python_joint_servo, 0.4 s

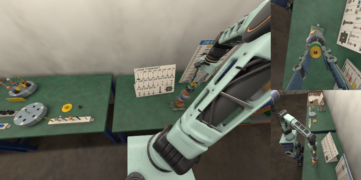R joints 50 22 14 98 -7 59 26, 409 -310 343, 0 -1 -100, 87 50 0, 32. Torso joints 435. Base. Camera -4 129 805, 62 -3 -78, -6 -100 0
arm.servo_j([0.869, 0.390, 0.241, 1.718, -0.117, 1.035, 0.460])
arm.gripper.move(0.032)
torso.move(0.435)
base.move(0.000, 0.000, 0.000)

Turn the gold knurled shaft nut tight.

arm.servo_j([0.734, 0.380, 0.082, 1.725, -0.044, 1.038, 1.252])
arm.gripper.move(0.000)
